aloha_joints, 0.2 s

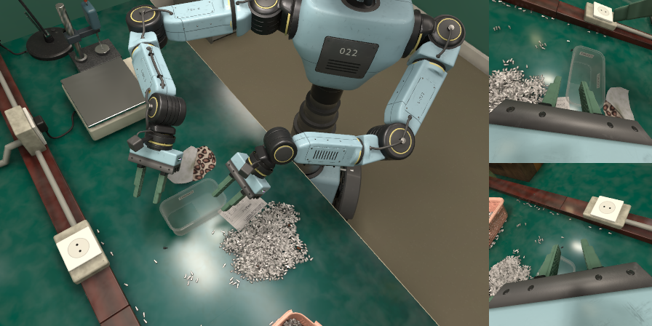R joints 73 73 -72 106 52 -58 -131, 553 -429 165, 72 -10 -69, -15 -99 0, 40. L joints 65 -13 -72 69 -143 58 34, 504 -258 111, 48 -57 -67, -73 -68 6, 36. Torso joints 187. Camera 915 -177 957, -53 -4 -85, -17 98 6
[1.141, -0.227, -1.259, 1.202, -2.497, 1.009, 0.592, 0.32, 1.266, 1.282, -1.260, 1.854, 0.915, -1.017, -2.280, 0.36, 0.187]

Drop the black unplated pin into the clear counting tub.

[1.148, -0.232, -1.280, 1.194, -2.500, 1.001, 0.618, 0.32, 1.266, 1.279, -1.261, 1.855, 0.908, -1.024, -2.279, 0.36, 0.188]
